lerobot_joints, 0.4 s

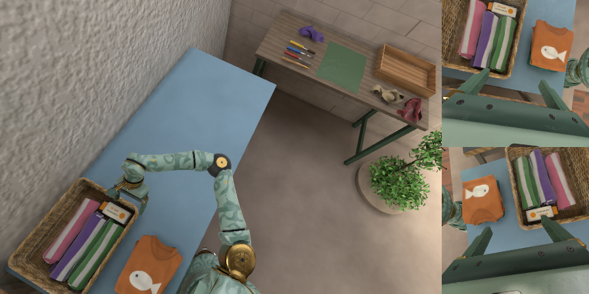R joints 110 58 -93 93 -85 91 -83, 522 -235 259, 0 54 -84, 100 -1 0, 103. L joints 110 48 -91 95 -88 88 -71, 525 162 260, 0 -49 -87, -100 0 0, 104. Torso joints 276. Base. Camera 226 -206 1148, 9 -43 -90, -90 -43 12
{"right_j1.pos": 109.9, "right_j2.pos": 57.9, "right_j3.pos": -92.7, "right_j4.pos": 93.4, "right_j5.pos": -85.0, "right_j6.pos": 91.1, "right_j7.pos": -82.7, "right_grip.pos": 94, "left_j1.pos": 109.6, "left_j2.pos": 48.4, "left_j3.pos": -91.3, "left_j4.pos": 95.4, "left_j5.pos": -88.2, "left_j6.pos": 87.7, "left_j7.pos": -70.7, "left_grip.pos": 95, "t1.pos": 275.8, "forward.pos": 0.0, "left.pos": 0.0, "turn_left.pos": 0.0}

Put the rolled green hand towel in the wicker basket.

{"right_j1.pos": 111.9, "right_j2.pos": 65.2, "right_j3.pos": -91.7, "right_j4.pos": 95.4, "right_j5.pos": -83.8, "right_j6.pos": 96.4, "right_j7.pos": -88.1, "right_grip.pos": 100, "left_j1.pos": 110.9, "left_j2.pos": 54.5, "left_j3.pos": -89.4, "left_j4.pos": 100.4, "left_j5.pos": -86.2, "left_j6.pos": 89.2, "left_j7.pos": -71.3, "left_grip.pos": 100, "t1.pos": 275.8, "forward.pos": 0.0, "left.pos": 0.1, "turn_left.pos": 0.0}
